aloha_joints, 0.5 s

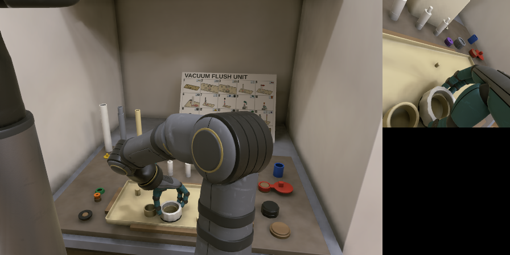R joints 56 10 102 124 -49 73 120, 363 132 51, 0 0 -100, 62 -79 0, 51, tips 8 8 104, 19 70 105, 4 72 105. Torso joints 372. Base. Camera -223 -5 541, 91 12 -40, 13 -99 0
[0.973, 0.181, 1.780, 2.165, -0.864, 1.281, 2.102, 0.63, 0.008, 0.008, 0.104, 0.019, 0.070, 0.105, 0.004, 0.072, 0.105, 0.372, 0.000, 0.000, 0.000]

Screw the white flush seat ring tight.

[0.902, 0.173, 1.705, 2.146, -0.843, 1.300, 2.126, 0.45, 0.019, 0.039, 0.098, 0.017, 0.052, 0.102, 0.004, 0.060, 0.103, 0.371, 0.000, 0.000, 0.000]
